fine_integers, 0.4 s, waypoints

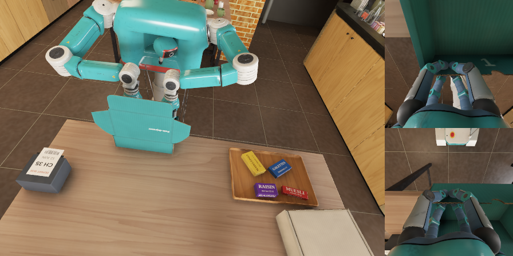R 372 -76 917, 0 -1 -100, 70 71 0, 6, tips 0 -10 123, 9 0 124, 0 9 124, -9 0 124. L 370 93 917, -1 -1 -100, 71 -70 0, 5, tips 0 10 124, 10 0 124, 0 -8 125, -9 0 124. Base. Camera 1056 166 1636, -66 5 -75, -8 99 13
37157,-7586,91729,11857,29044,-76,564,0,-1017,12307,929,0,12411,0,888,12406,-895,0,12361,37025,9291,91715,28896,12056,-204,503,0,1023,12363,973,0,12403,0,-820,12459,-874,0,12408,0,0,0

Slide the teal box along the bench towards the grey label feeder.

37485,-7629,91669,11861,29052,-82,0,0,-74,11806,-542,0,11562,0,-316,11606,348,0,11624,37421,9239,91720,28896,12054,-205,0,0,-240,11643,-616,0,11348,0,858,11297,987,0,11234,-15,0,0
